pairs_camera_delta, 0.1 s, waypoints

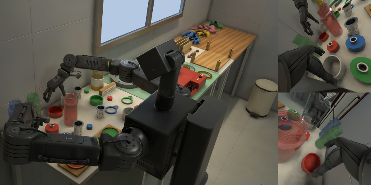R -421 25 1462, -13 85 50, -72 27 -64, 81, tips 12 -11 103, 20 89 104, 5 89 105, -9 34 55, -18 33 50. L -449 170 1277, -13 85 51, 6 53 -85, 81, tips 13 11 103, 20 -89 104, 5 -90 105, -8 -34 56, -18 -33 50. Base. Camera 1736, 13 -85 -51

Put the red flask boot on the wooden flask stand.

R: position x=-11 y=+41 z=+30 rotation rx=+0.7 ry=+0.1 rz=+0.2 thumb thumb_x=+0 thumb_y=+1 thumb_z=+0 index index_x=+0 index_y=+0 index_z=+0 middle middle_x=+0 middle_y=+0 middle_z=+1 ring ring_x=+0 ring_y=+0 ring_z=+0 little little_x=+0 little_y=+0 little_z=+0 | L: position x=+0 y=+0 z=+0 rotation rx=+0.0 ry=-0.3 rz=-0.2 thumb thumb_x=+0 thumb_y=+0 thumb_z=+0 index index_x=+0 index_y=+0 index_z=+0 middle middle_x=+0 middle_y=+0 middle_z=+0 ring ring_x=+0 ring_y=+0 ring_z=+0 little little_x=+0 little_y=+0 little_z=+0 | base forward=+0 left=+0 turn_left=+0.0
